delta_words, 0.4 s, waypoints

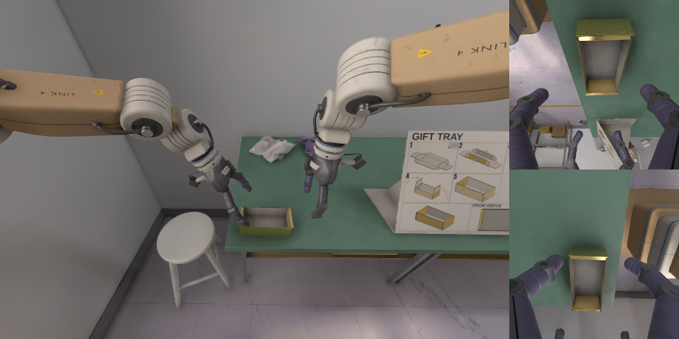R 147 335 303, -4 100 0, -3 0 -100, 69, tips 0 -43 146, 0 42 146. L -22 348 305, 51 86 -3, 3 2 100, 105, tips 0 61 146, 0 -61 147. Base. Camera 465, 0 61 79, 100 0 0

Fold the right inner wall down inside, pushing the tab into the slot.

done
